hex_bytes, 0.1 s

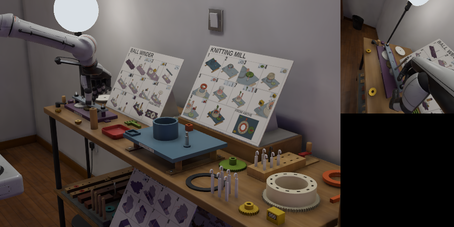R -337 558 1964, 0 100 -1, 13 1 99, 16, tips 24 39 155, 24 92 157, 9 62 105, -14 57 94, -31 56 84. Base. Camera 638, -1 30 96, 100 2 0

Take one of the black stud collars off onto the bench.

7B58308047F77FC835E3E7FD82F8067F182F80B80080D81980080082680080081A800800800
